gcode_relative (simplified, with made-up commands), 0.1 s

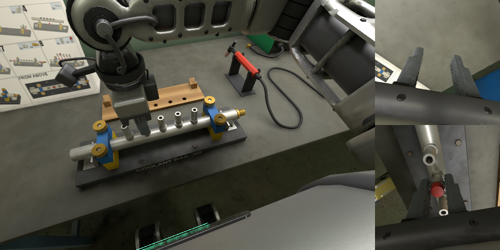R 335 10 109, 0 0 -100, 100 0 0, 22. L 361 331 218, 8 6 -99, -57 82 1, 41. Base. Head -17 54. Camera 110 -22 384, 57 -18 -80, -30 -95 0

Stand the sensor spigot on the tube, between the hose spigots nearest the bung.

T1 G91 G1 X0.0 Y0.0 Z0.0 A0.0 B0.0 C0.0 S30.6
